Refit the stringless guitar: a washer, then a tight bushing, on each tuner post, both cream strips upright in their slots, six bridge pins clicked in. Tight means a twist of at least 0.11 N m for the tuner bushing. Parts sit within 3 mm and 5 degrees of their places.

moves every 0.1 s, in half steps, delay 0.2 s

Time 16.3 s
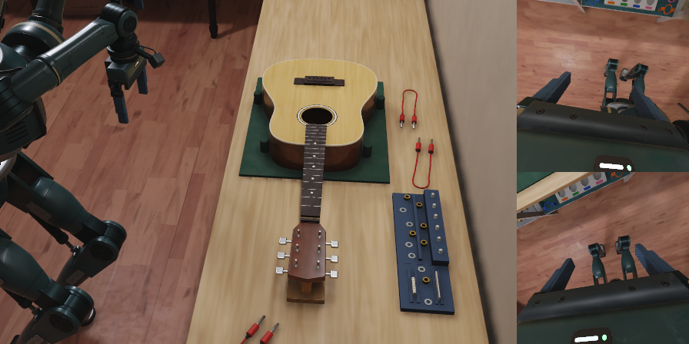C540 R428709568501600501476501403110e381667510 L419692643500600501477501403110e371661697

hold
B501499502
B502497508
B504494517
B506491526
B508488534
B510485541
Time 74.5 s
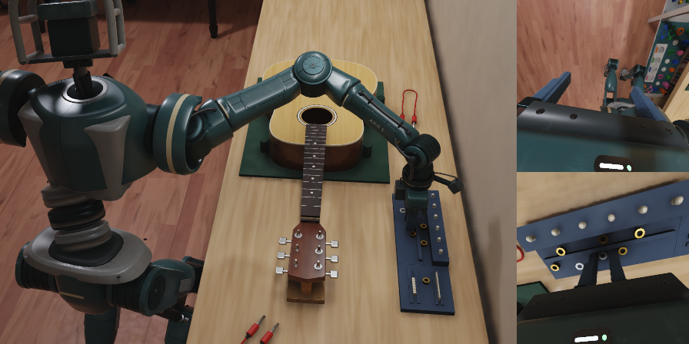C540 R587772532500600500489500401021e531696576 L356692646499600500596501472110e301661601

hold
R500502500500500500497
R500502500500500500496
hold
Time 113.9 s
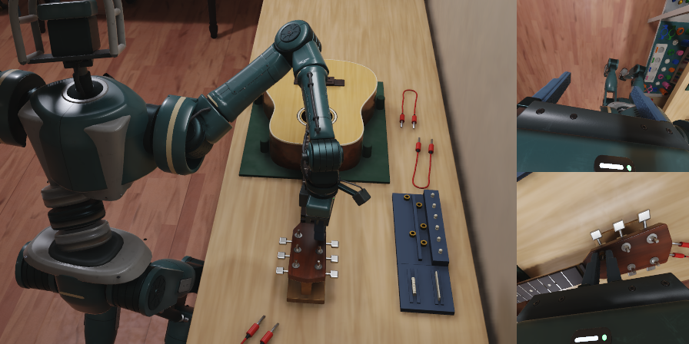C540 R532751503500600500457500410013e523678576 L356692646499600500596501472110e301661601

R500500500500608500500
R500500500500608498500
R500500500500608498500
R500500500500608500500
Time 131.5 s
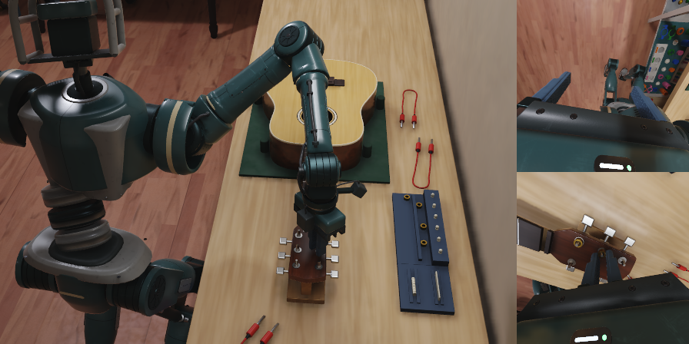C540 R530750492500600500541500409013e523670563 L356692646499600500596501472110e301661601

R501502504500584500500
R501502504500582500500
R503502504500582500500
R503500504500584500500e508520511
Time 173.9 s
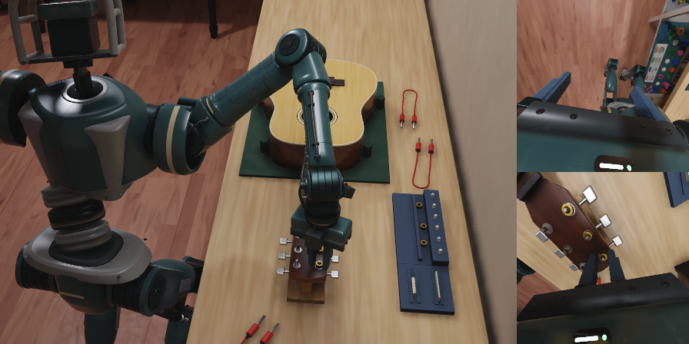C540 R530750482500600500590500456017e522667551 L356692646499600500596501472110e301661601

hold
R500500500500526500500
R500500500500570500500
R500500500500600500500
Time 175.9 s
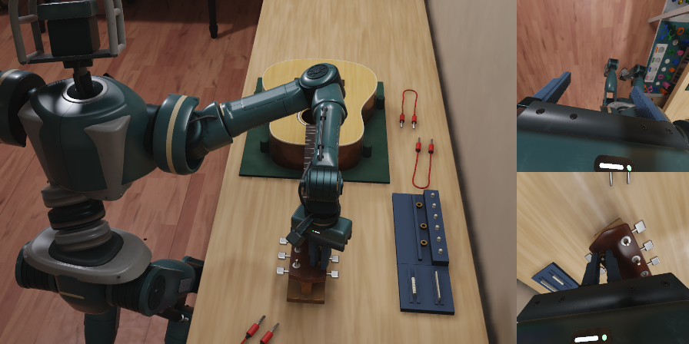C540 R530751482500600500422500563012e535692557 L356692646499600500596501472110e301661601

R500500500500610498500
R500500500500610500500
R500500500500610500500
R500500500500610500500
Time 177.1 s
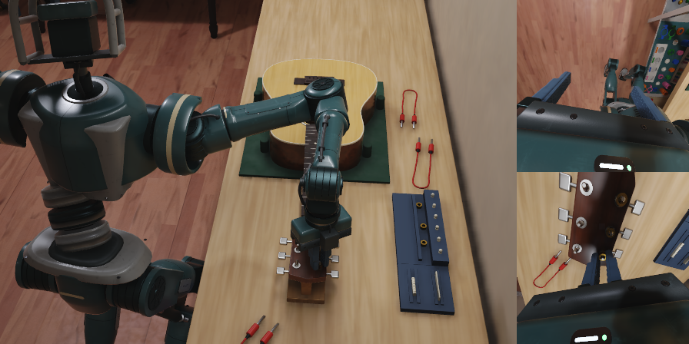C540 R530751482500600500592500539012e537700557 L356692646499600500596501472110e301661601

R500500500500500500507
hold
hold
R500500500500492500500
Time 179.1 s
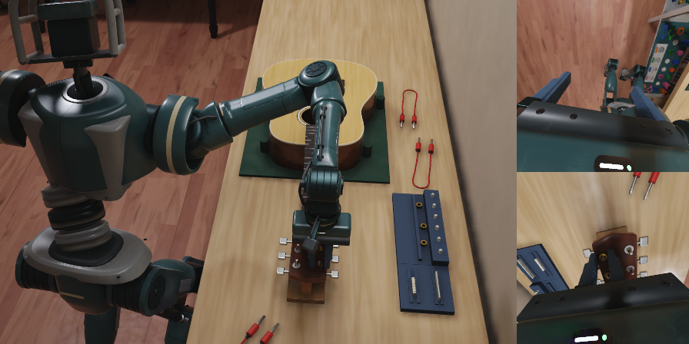C540 R530751482500600500401500489019e534688557 L356692646499600500596501472110e301661601

R500500500500390500500
R500500500498390500500
R500500500498390502500
R500500500500390502500
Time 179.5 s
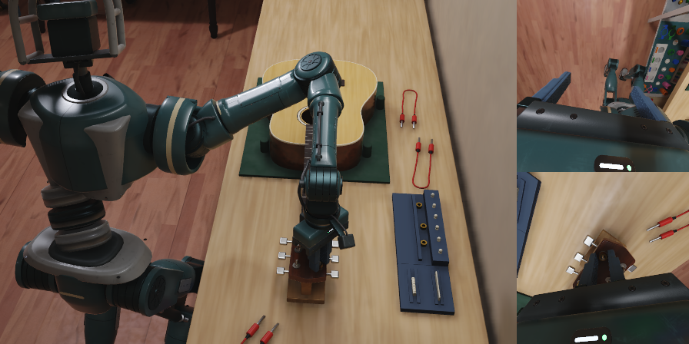C540 R530751482500600500441500419019e531683556 L356692646499600500596501472110e301661601

R500500500500390500500e484468493
R500500500500390500500
R500498500500390500500
R500500500500390500500
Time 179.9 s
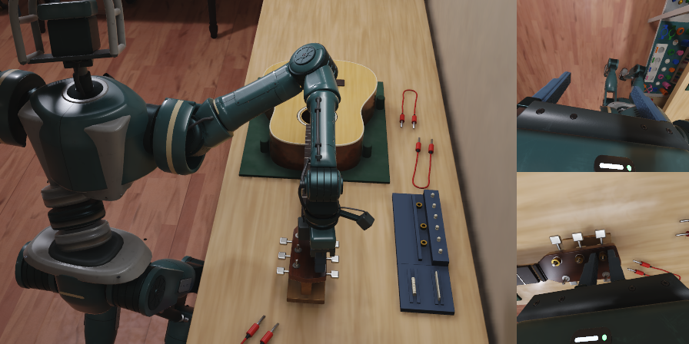C540 R530751482500600500520500402019e528676554 L356692646499600500596501472110e301661601

R500500500498390500500e475462488
R500500500498398500500
R500500500500438500500
R500500500500478500500
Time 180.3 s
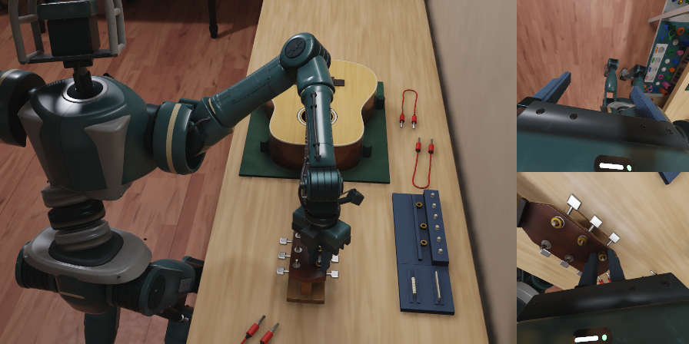C540 R530751482500600500585500447019e523669552 L356692646499600500596501472110e301661601

R500500500
hold
R500500500500502500481
hold
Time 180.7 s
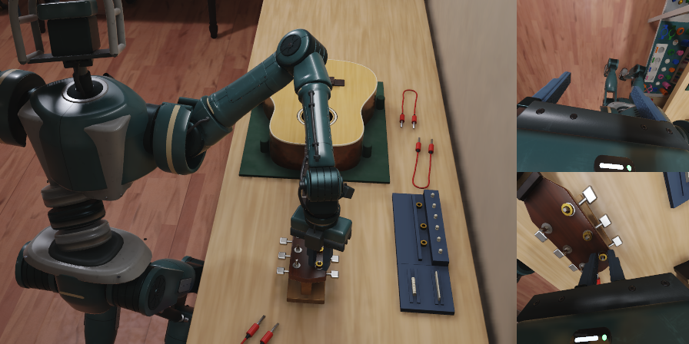C540 R530751482500600500590500456019e523668551 L356692646499600500596501472110e301661601

hold
hold
R500500500500508500500
R500500500500546500500
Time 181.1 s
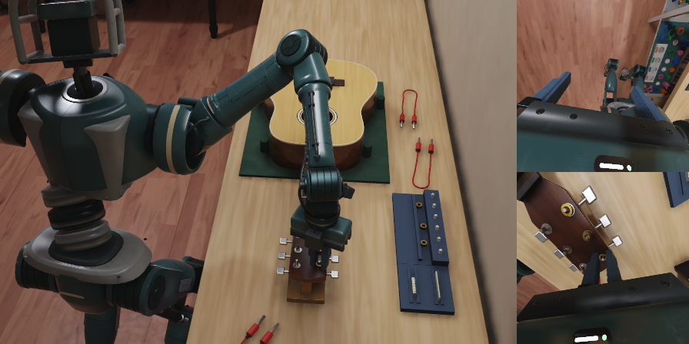C540 R530751482500600500590500456013e523668551 L356692646499600500596501472110e301661601

R500500500500586500500
R500500500500606500500
R500500500500610500500
R500500500500610500500
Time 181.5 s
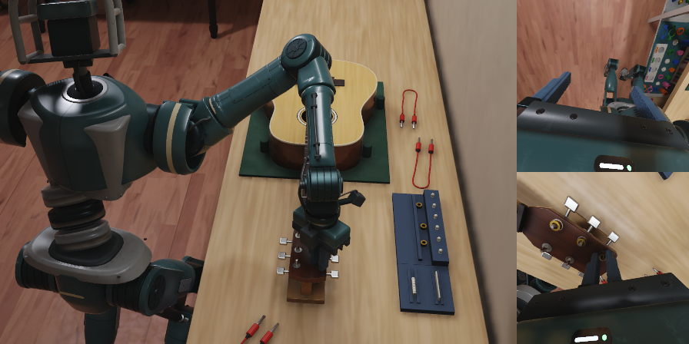C540 R530751482500600500554500416013e527674554 L356692646499600500596501472110e301661601

R500500500500610500500e514526508
R500500500500610500500
R500500500500610500500
R500500500500610500500
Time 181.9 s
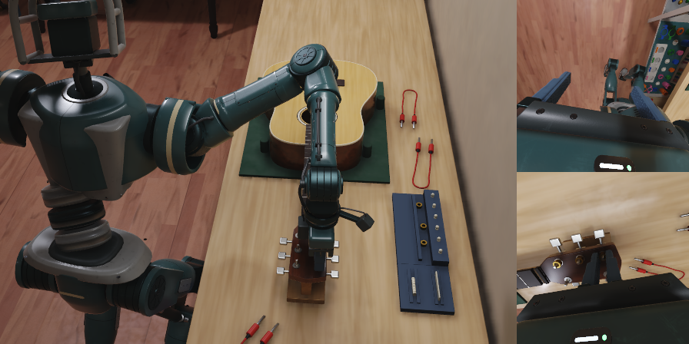C540 R530751482500600500473500404013e530680555 L356692646499600500596501472110e301661601

R500500500500610500500
R500500500500610498500
R500500500500610498500
R500500500500610500500
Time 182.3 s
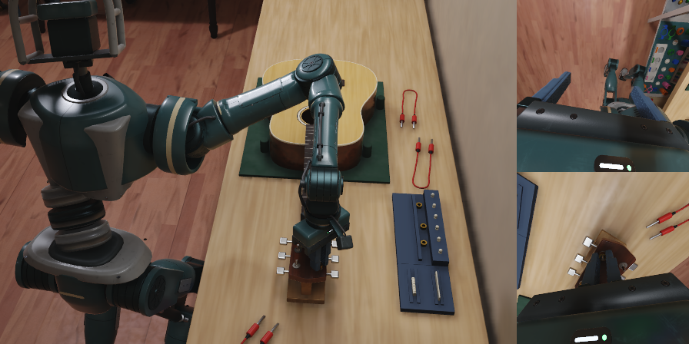C540 R530751482500600500411500455013e533687556 L356692646499600500596501472110e301661601

R500500500500610500500e504512501
R500500500500610500500
R500500500500610498500
R500500500500610498500
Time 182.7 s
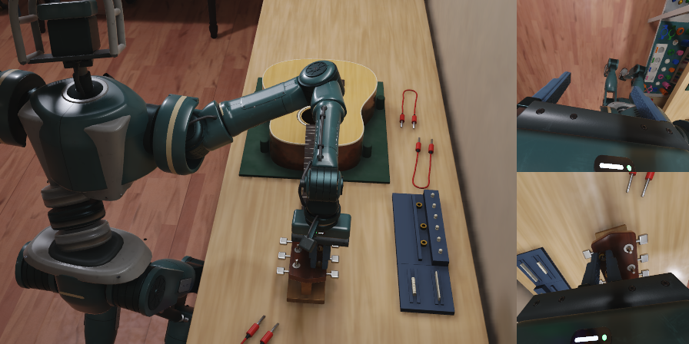C540 R530751482500600500407500536013e534690557 L356692646499600500596501472110e301661601

R500500500500610500500
R500500500500610500500
R500500500500610498500
R500500500500610498500
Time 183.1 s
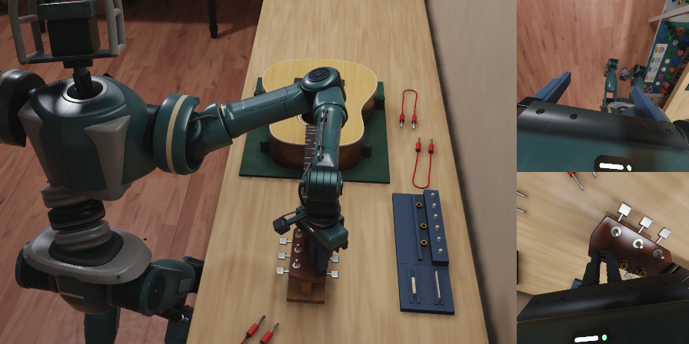C540 R530751482500600500464500593013e536695557 L356692646499600500596501472110e301661601

R500500500500610500500
R500500500500610500500
R500500500500610500500
R500500500500610500500
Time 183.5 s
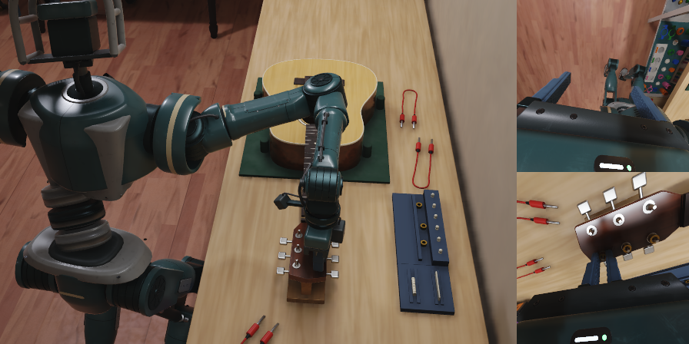C540 R530751482500600500545500590013e537698557 L356692646499600500596501472110e301661601

R500500500500602498500
R500500500500564498500
R500500500500524500500
hold
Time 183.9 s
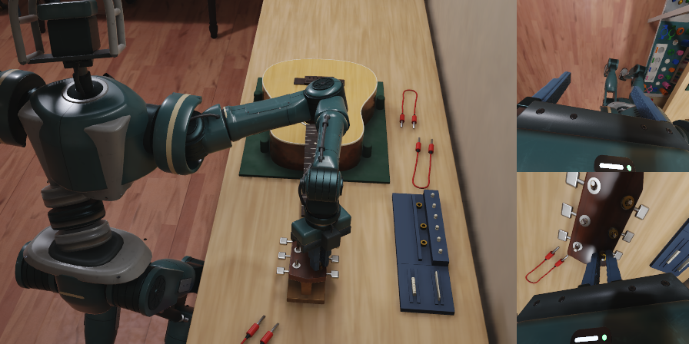C540 R530751482500600500591500541013e537700557 L356692646499600500596501472110e301661601

hold
R500500500500498500510
R500500500500500500507
R500500500500500500500
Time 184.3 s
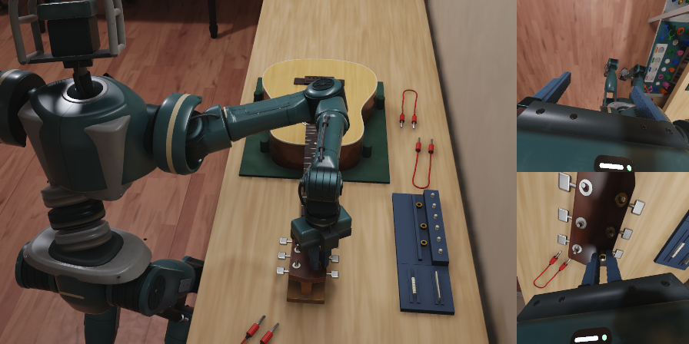C540 R530751482500600500592500540013e537700557 L356692646499600500596501472110e301661601

hold
R500500500500492500500
R500500500500454500500e498490498
R500500500500412500500
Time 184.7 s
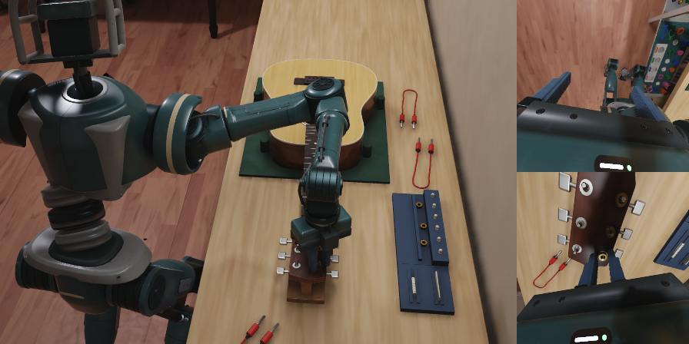C540 R530751482500600500591500541020e537700557 L356692646499600500596501472110e301661601

R500500502500394502500
R500498500500390502500
R500500500500390500500
R500500500500390500500
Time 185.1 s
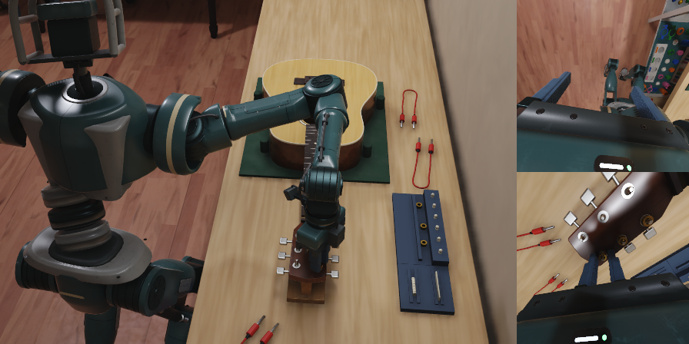C540 R530751482500600500540500592020e536698557 L356692646499600500596501472110e301661601

R500500500500390500500e494478501
R500500500500390500500
R500500500500390500500
R500500500500390500500
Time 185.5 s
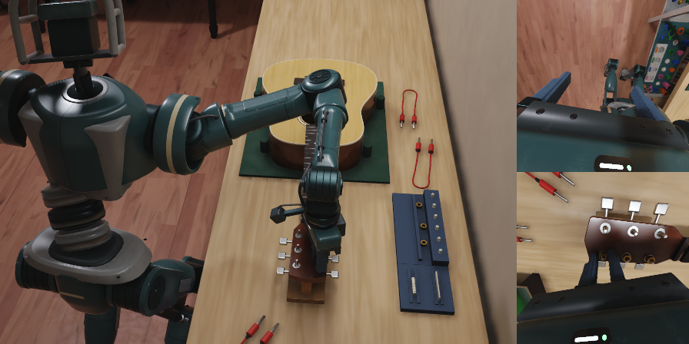C540 R530751482500600500459500591020e535694557 L356692646499600500596501472110e301661601

R500500500498390500500
R500500500498390502500
R500500500500390502500
R500500500500390500500
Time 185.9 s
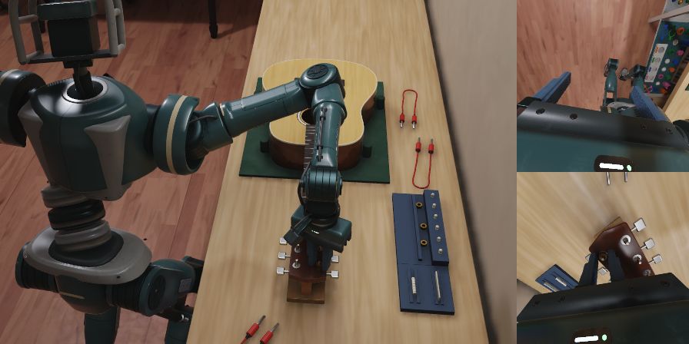C540 R530751482500600500405500531020e534691557 L356692646499600500596501472110e301661601

R500500500500390500500
R500500500500390502500e491476496
R500500500500390502500
R500500500500390500500
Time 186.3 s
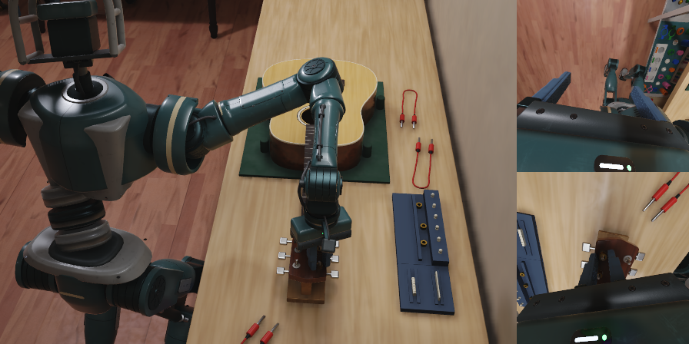C540 R530751482500600500413500450020e533686556 L356692646499600500596501472110e301661601

R500500500500390500500
R500500500500390500500
R500500500500390500500e483466497
R498500500498390500500
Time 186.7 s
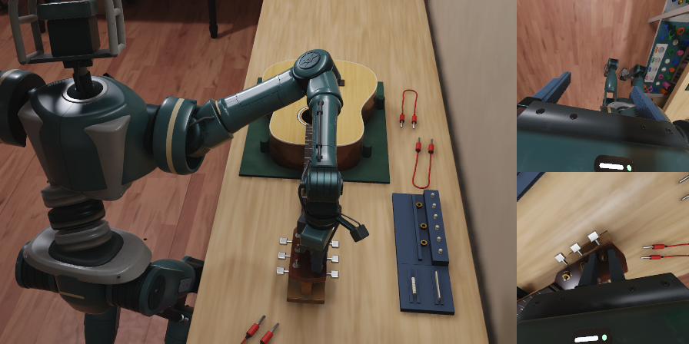C540 R530751482500600501479501402020e531681555 L356692646499600500596501472110e301661601

R500498500498390500500
R500500500500390502500
R500500498500390502500
R500500500500398500500
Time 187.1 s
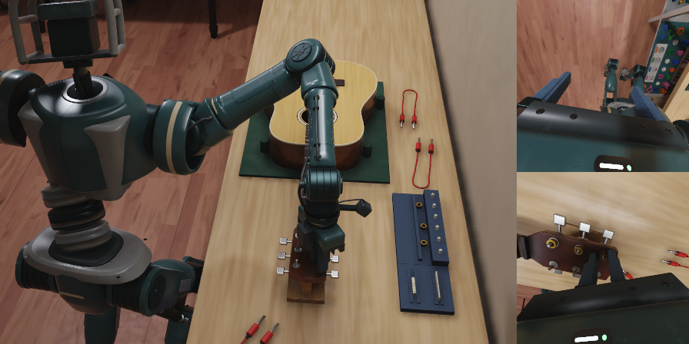C540 R530751482500600500558500419020e527674554 L356692646499600500596501472110e301661601

R500500500500436500500
hold
hold
hold
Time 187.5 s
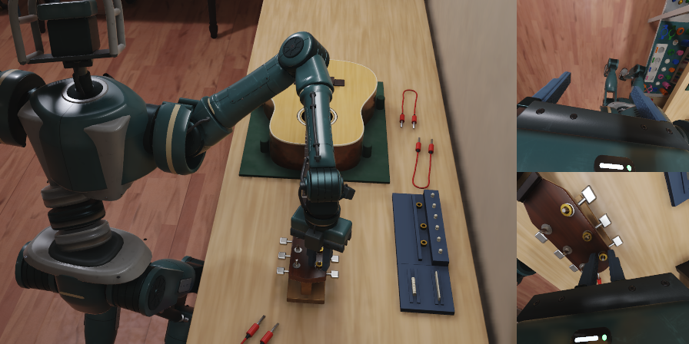C540 R530751482500600500590500456020e524670552 L356692646499600500596501472110e301661601

R500500502500500500481
hold
R500500500
hold
hold
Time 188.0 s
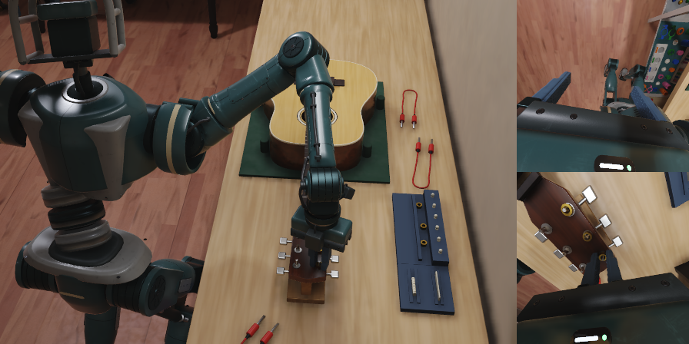C540 R530751482500600500590500456013e524670552 L356692646499600500596501472110e301661601

hold
R500500500500544498500e505508505
R500500500500586498500
R500500500500600500500
R500500500500602500500
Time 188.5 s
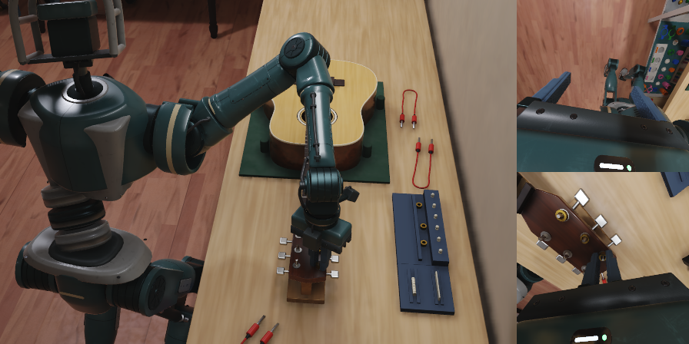C540 R530751482500600500571500430013e525672553 L356692646499600500596501472110e301661601

R500500500500602500500
R500500500500602500500
R500500500500602500500
R500500500500602500500e511520504
